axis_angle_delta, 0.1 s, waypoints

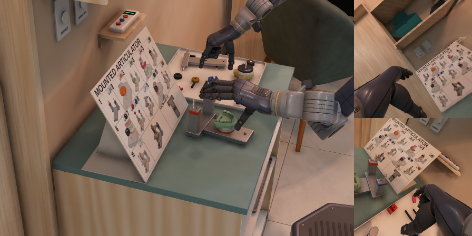R 584 -117 120, 8 13 -99, 95 29 12, 58, tips 15 -3 124, 15 96 126, 6 44 74, -10 41 66, -22 39 59. L 532 386 278, 65 -17 -74, -71 19 -67, 96, tips 15 12 123, 21 -106 124, 4 -106 125, -13 -107 122, -28 -104 102. Base. Camera 493 1594 1054, 10 -82 -56, -99 -14 3

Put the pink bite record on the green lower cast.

right position: 6.3 -2.8 -3.0; rotation: 0.18 0.07 -0.98 23.4; gripper: 5.9; index: 0.0 0.0 0.0; middle: 0.0 0.0 0.0; ring: 0.0 0.0 0.0; little: 0.1 0.0 -0.1
left position: 0.0 0.0 -0.1
base: 0.0 0.0 0.0
